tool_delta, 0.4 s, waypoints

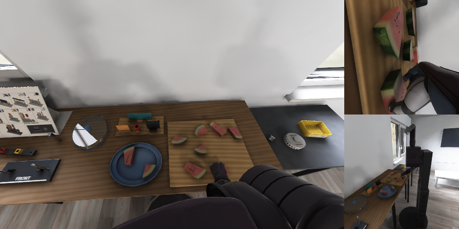R 236 661 150, 56 79 25, -41 0 91, 28, tips 13 11 104, 13 66 106, 5 37 60, -8 34 54, -18 33 48. Base. Head -18 53. Camera 699, 0 80 60, 100 0 0

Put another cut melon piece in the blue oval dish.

R485509461495500494485t500512499i501488499m500500496r500500497l500500497 B500500500
